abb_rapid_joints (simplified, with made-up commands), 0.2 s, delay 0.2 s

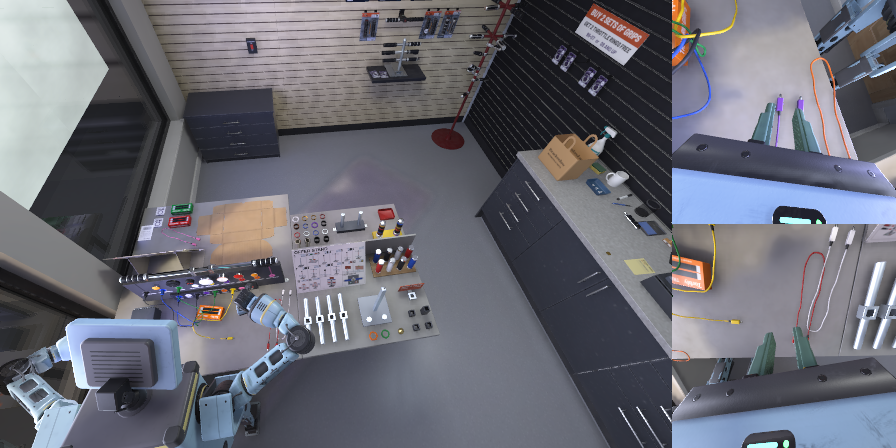R joints 138 66 -119 122 -83 79 -138, 411 -314 247, 7 2 -100, 20 -98 -1, 26. L joints 108 59 -119 111 -58 53 93, 354 207 100, -29 -54 -79, -89 46 1, 26. Torso joints 465. Base. Camera -70 -601 1642, 56 -11 -82, -15 -99 3
T_ROB_R: MoveAbsJ [138.1,65.8,-118.6,122.3,-83.5,79.1,-138.0], v10, fine, tool0;
T_ROB_R: g_MoveTo 25.8;
T_ROB_L: MoveAbsJ [108.4,59.3,-118.8,111.2,-58.0,52.9,93.1], v10, fine, tool0;
T_ROB_L: g_MoveTo 25.8;
Set_torso [465.2];
Set_base [0.0,0.0,0.0];

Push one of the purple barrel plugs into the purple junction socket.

T_ROB_L: MoveAbsJ [107.5,58.2,-119.0,111.4,-58.8,51.5,93.8], v30, fine, tool0;
Set_base [0.1,0.0,0.0];
